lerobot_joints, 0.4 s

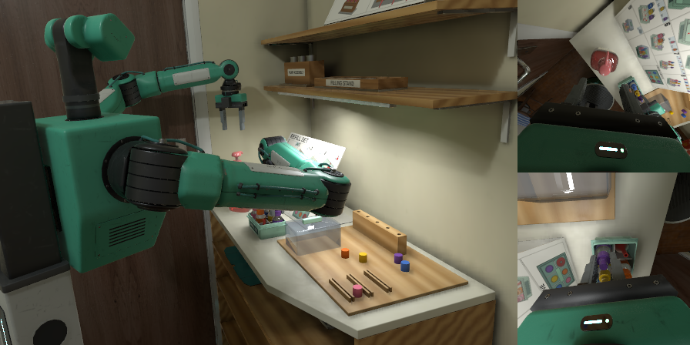R joints 73 19 -76 88 -107 98 -6, 612 -33 883, 0 0 -100, -95 32 0, 24. L joints 114 34 -103 72 109 -96 -124, 698 253 1128, 1 -1 -100, 33 -94 1, 64. Torso joints 596. Base. Camera -316 -936 1347, 67 70 -25, 71 -70 -6
{"right_j1.pos": 73.1, "right_j2.pos": 18.8, "right_j3.pos": -75.7, "right_j4.pos": 87.6, "right_j5.pos": -106.5, "right_j6.pos": 97.8, "right_j7.pos": -5.6, "right_grip.pos": 22, "left_j1.pos": 113.9, "left_j2.pos": 33.8, "left_j3.pos": -103.4, "left_j4.pos": 71.5, "left_j5.pos": 108.6, "left_j6.pos": -95.8, "left_j7.pos": -124.1, "left_grip.pos": 58, "t1.pos": 596.4, "forward.pos": 0.0, "left.pos": 0.0, "turn_left.pos": 0.0}

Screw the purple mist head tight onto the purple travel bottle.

{"right_j1.pos": 69.4, "right_j2.pos": 17.9, "right_j3.pos": -71.0, "right_j4.pos": 87.7, "right_j5.pos": -110.6, "right_j6.pos": 101.0, "right_j7.pos": 46.0, "right_grip.pos": 0, "left_j1.pos": 114.0, "left_j2.pos": 33.6, "left_j3.pos": -103.4, "left_j4.pos": 71.2, "left_j5.pos": 108.6, "left_j6.pos": -96.0, "left_j7.pos": -124.2, "left_grip.pos": 58, "t1.pos": 594.3, "forward.pos": 0.0, "left.pos": 0.0, "turn_left.pos": 0.0}
